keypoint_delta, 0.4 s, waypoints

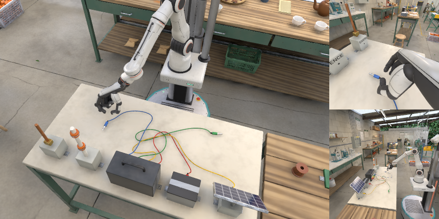R -288 1066 791, -5 86 -51, -98 7 20, 13, tips 25 42 155, 25 91 157, 9 62 105, -14 57 94, -31 56 85. Base. Camera 1985, 2 79 61, 100 -3 0

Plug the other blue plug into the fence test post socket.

R511507484477513522487509525t500500500i500500500m500500500r500501498l501500499 B500500500
